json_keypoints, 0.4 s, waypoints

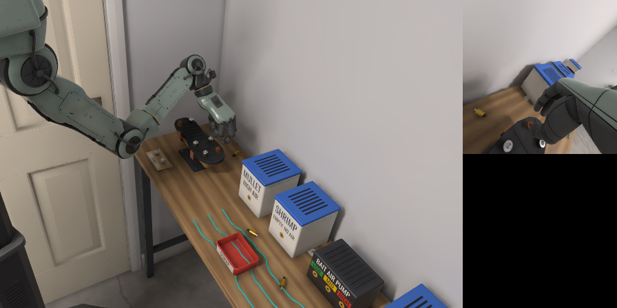R 663 -109 168, 0 0 -100, 0 -100 0, 27, tips 20 33 149, 30 79 150, 8 79 150, -13 48 80. Base. Camera -297 -788 1014, 66 43 -62, 60 -79 9
{"arm": {"points": [663.7, -108.6, 288.0, 663.2, -85.5, 167.9, 663.3, -132.3, 168.0], "thumb": [19.8, 33.3, 148.6], "index": [30.4, 79.3, 149.7], "middle": [8.1, 79.3, 149.6], "ring": [-13.1, 48.2, 79.9]}, "base": [0.0, 0.0, 0.000]}

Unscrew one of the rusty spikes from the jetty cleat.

{"arm": {"points": [659.9, -107.6, 238.4, 661.6, -83.0, 118.5, 657.8, -130.8, 118.2], "thumb": [19.9, 32.3, 148.8], "index": [30.5, 79.8, 149.8], "middle": [8.0, 79.8, 149.8], "ring": [-13.1, 48.2, 80.1]}}
